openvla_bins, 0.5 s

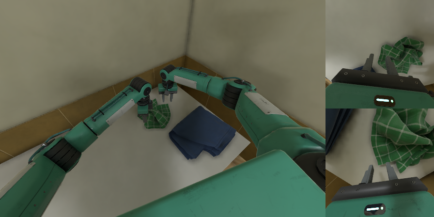R 29 -57 926, 0 66 76, -100 6 -6, 38. L -94 46 764, 0 65 76, -6 -76 65, 37. Base. Head -20 49. Camera 1541, 0 -66 -75

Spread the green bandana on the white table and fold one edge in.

129 129 128 128 110 108 88 135 138 154 128 128 128 85 128 128 128 128 128
